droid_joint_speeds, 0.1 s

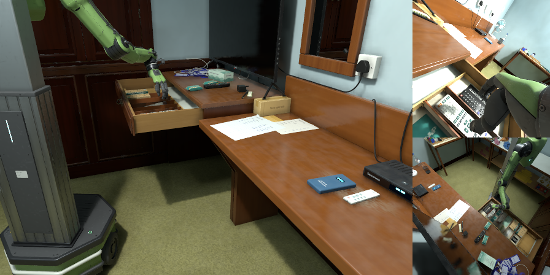R joints 16 29 61 -105 131, 367 -484 813, 1 -1 -100, -83 -56 0, 59, tips 15 10 125, 24 84 126, 6 84 125, -10 40 66. Torso joints 817. Base. Camera -1167 -788 1226, 92 4 -39, 4 -100 0

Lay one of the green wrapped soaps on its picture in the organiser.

[0.21, 0.31, -0.24, 0.15, -1.17, 0.36, 0.002, -0.010, 0.000, 0.000, 0.000, 0.000, 0.000, 0.000, 0.000, 0.000, 0.000, 0.000, 0.000, 0.000, 0.000, 0.00]
